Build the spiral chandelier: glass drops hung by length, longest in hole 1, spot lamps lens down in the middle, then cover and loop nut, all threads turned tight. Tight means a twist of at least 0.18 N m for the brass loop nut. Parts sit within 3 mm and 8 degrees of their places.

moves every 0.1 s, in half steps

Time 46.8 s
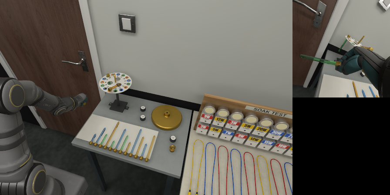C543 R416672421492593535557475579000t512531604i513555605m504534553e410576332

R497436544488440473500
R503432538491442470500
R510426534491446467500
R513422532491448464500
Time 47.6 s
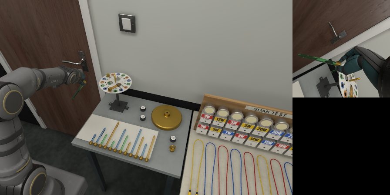C543 R421645433515596525484477596000t512531604i513555605m504534553e413573325

R539404521499462452500
R542402519501466450500
R546402520503470448500
R549404520505474446500
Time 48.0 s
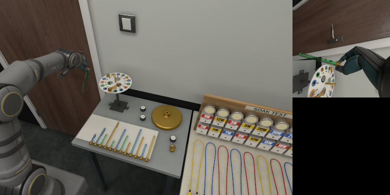C543 R428627437538587531458486590000t512531604i513555605m504534553e414573324

R551412523509478445500
R551426526512480445500
R540462523512486457500
R528496518508492471500
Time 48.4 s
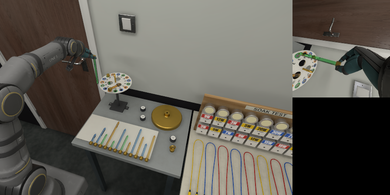C543 R437614441557571541445497583000t512531604i513555605m504534553e414573324

R514514512503496486500
R505514506
hold
hold
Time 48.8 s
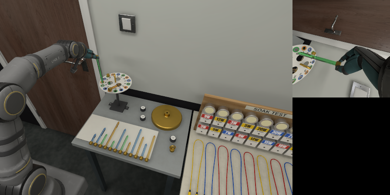C543 R439615443563564544442500582000t512531604i513555605m504534553e414574325

hold
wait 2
R503500497506500503500
R503502494508500506500
R505508493510500507500
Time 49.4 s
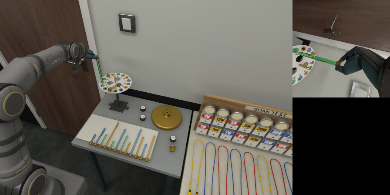C543 R439615443562564545442498582000t512531604i513555605m504534553e414573324

R504512496508500506500
R503518497
R501522499
R501530499501500501500
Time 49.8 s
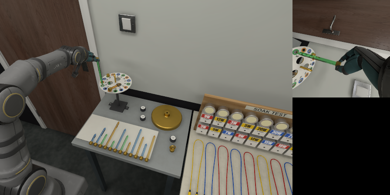C543 R440619442560564548442493581000t512531604i513555605m504534553e415573323

R503540500
R503552500
R501566501
R500584500
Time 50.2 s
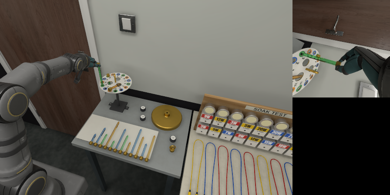C543 R440626442560564548442492581000t512531604i513555605m504534553e417574325

R500598500
R501606499
R503606500
R501596499
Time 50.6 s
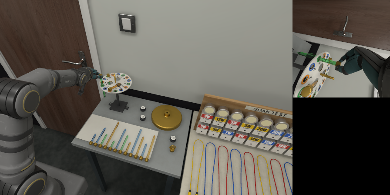C543 R440645442560564548443492581000t512531604i513555605m504534553e421577331

R500580500
R500556500
R500534500
R501518499
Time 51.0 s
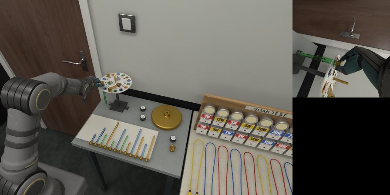C543 R440657442560564548443492581000t512531604i513555605m504534553e423580336

R501508499
hold
hold
hold
Rt502515495i502484495
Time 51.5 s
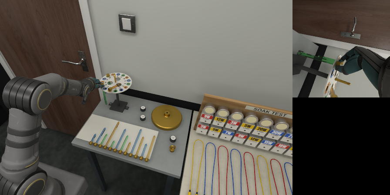C543 R440658442560564548442492581000t512531604i513555605m504534553e424580337

Rt501500500i500499500
Rt500499500i500501500
Rt500499500i500501500
Rt500499500i500502500
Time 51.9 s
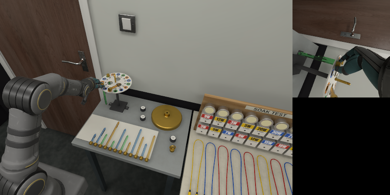C543 R440658442560564548442492581004t512529604i513557606m504534553e424580337

Rt500498500i500502500
Rt500498499
Rt500497500m500500501
Rt501495500i500499500m501501504
Ri500498500m501500505
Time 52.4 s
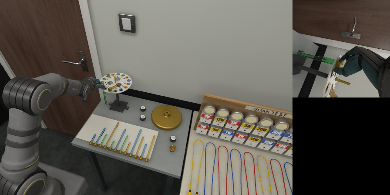C543 R440658442560564548442492581009t512525604i513558606m505534556e424580337

Rm501501505
R500498500i500498500m500502504
R500490500m500502503
R501480501m500501501
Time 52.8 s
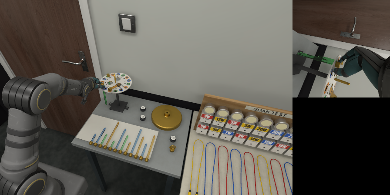C543 R440658442560564548442492581011t513523604i513557606m505536560e423580337

R501470499504506504500m500500501
R501464499509518513500
R497466494515530522500m500500501
R496470490519538526500m500501501e472488488
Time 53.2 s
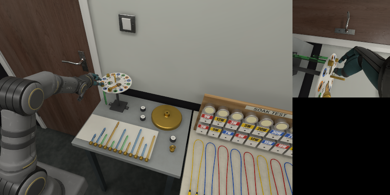C543 R439652441559567545454482587011t513523604i513556606m505536561e420578334

R492478483522544529500e475490488
R490486471526552534500m500501501
R486500458528558536500
R484512447530560538500
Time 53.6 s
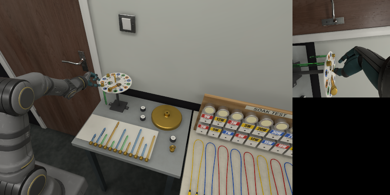C543 R437650436558572538489461592011t513523604i513556606m505537562e416576332

R483526437530560538500
R480534428530560538500
R479542421528560536500
R479548416527558535500
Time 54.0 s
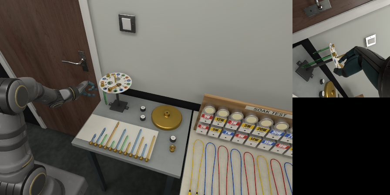C543 R433656422552579531532448579011t513523604i513556606m505537562e412576331

R481556412527558535500
R481560409526556534500
R481562406527556532500
R481566403527556532500
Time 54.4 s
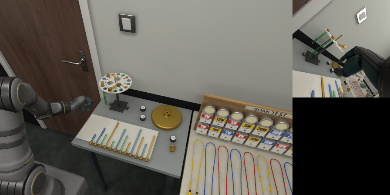C543 R429667406546584528566447553011t513523604i513556606m505537562e410577334

R483568402529556531500
R483572402527554529500
R481574403530554529500
R481578406530554529500
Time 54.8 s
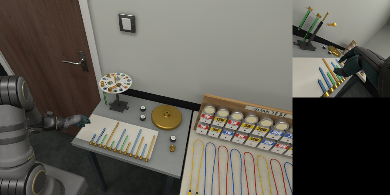C543 R426680388539587530587455517011t513523604i513556606m505537562e408581340

R485580413534554528500
R488584422537552528500
R491574440536546524500
R494556464529536517500
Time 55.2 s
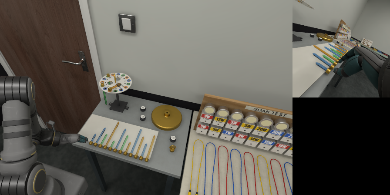C543 R423693376536586536593468485011t513523604i513556606m505537562e405588349

R501534486519524509500
R502518496513512505500
hold
hold
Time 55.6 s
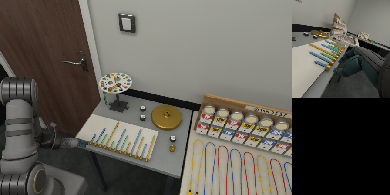C543 R423697374536584541592474472011t513523604i513556606m505537562e404592353

hold
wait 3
R511508509510494499500
R519518515519488496500
R523532522524484494500
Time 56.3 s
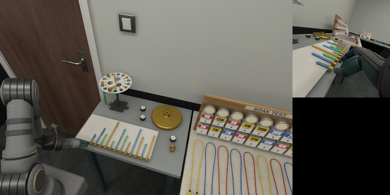C543 R425699376536580548593474474011t513523604i513556606m505537562e404594354

R520538522521484494500
R513538520517488495500
R509532516
R502524511504496499500
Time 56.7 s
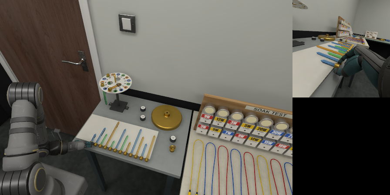C543 R427705380534574558594474478011t513523604i513556606m505537562e401602360

R500516508
hold
hold
R500502500
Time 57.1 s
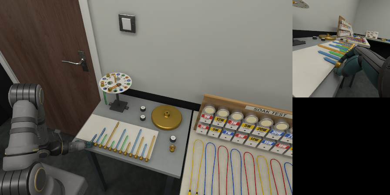C543 R427707381534574558594474478011t513523604i513556606m505537562e401604361

hold
Rt499498501
hold
Rt499500501
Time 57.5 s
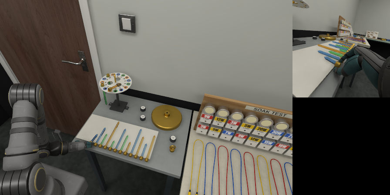C543 R427707380534574558594474478010t514524604i513556606m505537562e400604361

Rt499504500
Rt499504500i500499500
Rt499505500
Rt499504500
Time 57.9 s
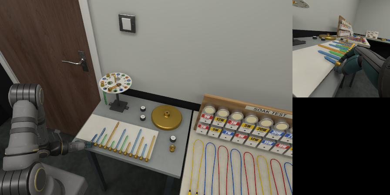C543 R427707381534574558594474478006t513528605i513557606m505537562e400604361

Rt500504498i501493498
Rt501515494i503481494m500500498
Rt502524488i504473488m500500497
Rt501517493i502481493
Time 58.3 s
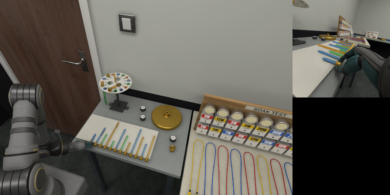C543 R427707381534574558594474478003t513530604i514554605m505537560e400605361

Rt501511496i500487496m500500497
hold
Rt502512496i502487496m500500497
hold
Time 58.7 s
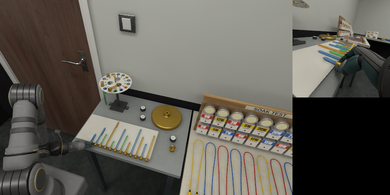C543 R427707381534574558594474478004t513529604i513554605m506537557e400605361

hold
Rm499497497
hold
hold
